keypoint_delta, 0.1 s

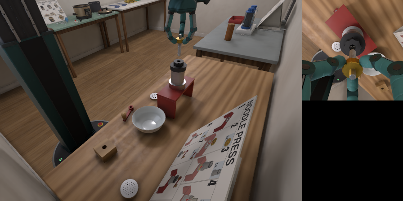R 100 203 605, 0 100 0, -26 0 -97, 26, tips 0 -21 152, 18 11 152, -19 11 152. Base. Camera 526, -3 64 77, 100 5 0

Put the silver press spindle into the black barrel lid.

R500509499494500486504500514t500511495i486492493m514492493 B500500500
